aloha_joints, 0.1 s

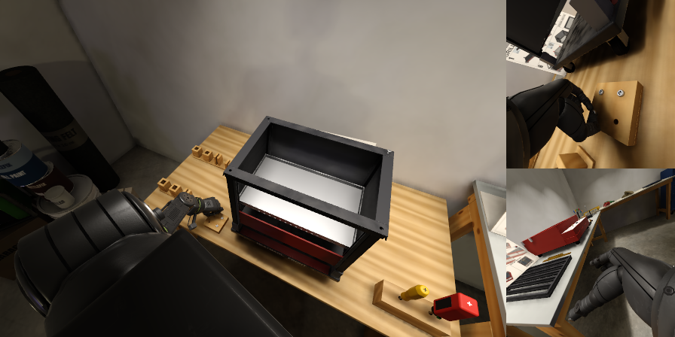R joints -25 5 37 100 14 -13 79, 360 -519 238, 90 5 -43, 5 -100 0, 81, tips 13 -10 103, 18 85 105, 3 89 105, -11 90 102, -24 87 86. L joints -6 26 20 50 82 -41 -100, 347 483 27, 11 15 -98, -90 43 -4, 1, tips 14 -28 91, 16 -47 92, 6 -36 57, -8 -35 51, -18 -34 45. Torso joints 829. Base. Head 41 49. Camera 110 52 856, 50 43 -75, 66 -75 0
[-0.098, 0.460, 0.343, 0.865, 1.427, -0.713, -1.752, 0.01, 0.014, -0.028, 0.091, 0.016, -0.047, 0.092, 0.006, -0.036, 0.057, -0.008, -0.035, 0.051, -0.018, -0.034, 0.045, -0.432, 0.096, 0.654, 1.750, 0.251, -0.233, 1.377, 1.00, 0.013, -0.010, 0.103, 0.018, 0.085, 0.105, 0.003, 0.089, 0.105, -0.011, 0.090, 0.102, -0.024, 0.087, 0.086, 0.829, 0.000, 0.000, 0.000, 0.719, 0.851]

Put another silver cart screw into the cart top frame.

[-0.123, 0.403, 0.471, 0.973, 1.265, -0.792, -1.678, 0.00, 0.014, -0.032, 0.089, 0.016, -0.043, 0.090, 0.006, -0.037, 0.056, -0.009, -0.034, 0.050, -0.017, -0.034, 0.045, -0.433, 0.096, 0.654, 1.750, 0.251, -0.233, 1.378, 1.00, 0.013, -0.011, 0.103, 0.017, 0.089, 0.104, 0.003, 0.090, 0.106, -0.010, 0.090, 0.103, -0.024, 0.088, 0.086, 0.829, 0.000, 0.000, 0.000, 0.717, 0.851]
